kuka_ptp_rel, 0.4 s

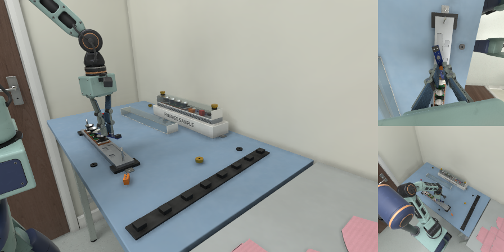R joints -83 35 -62 132 50 41 57, 336 171 91, 0 -1 -100, -96 -29 0, 12. Torso joints 409. Base. Camera 97 -579 355, 59 73 -34, 77 -64 -4

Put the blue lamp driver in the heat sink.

PTP_REL {A1 6.34, A2 4.79, A3 2.97, A4 1.52, A5 9.06, A6 -1.79, A7 4.48}
GRIP(0.0)
